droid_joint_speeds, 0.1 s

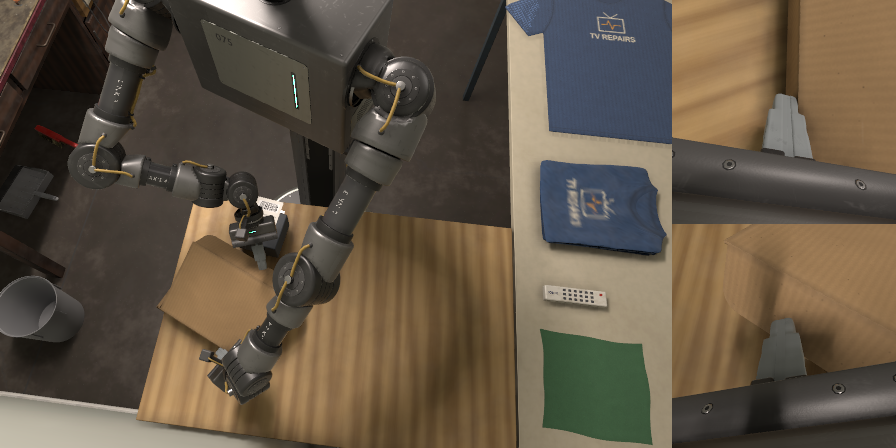R joints 56 8 -124 111 2 -70 92, 346 66 143, 49 44 -75, 67 -74 -1, 0. L joints 60 1 -111 19 -40 44 22, 581 79 64, -10 -61 -79, -98 18 -1, 0. Torso joints 931. Base. Camera 583 403 1295, -34 -18 -92, -48 88 1

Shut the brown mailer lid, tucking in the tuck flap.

[-0.05, 0.03, 0.11, -0.20, -0.06, 0.12, -0.01, 1.00, 0.00, 0.00, 0.00, 0.00, 0.00, 0.00, 0.00, 1.00, 0.000, 0.000, 0.000, 0.00]
